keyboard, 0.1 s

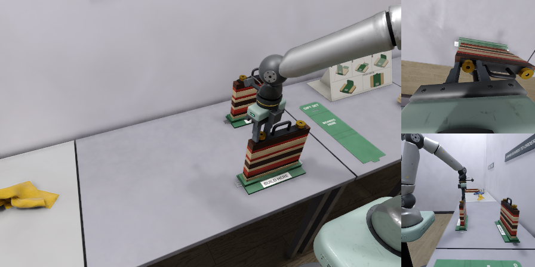R 185 552 595, 0 100 0, 81 0 59, 38. Camera 777, 0 68 74, 100 1 0

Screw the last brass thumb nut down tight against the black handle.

-
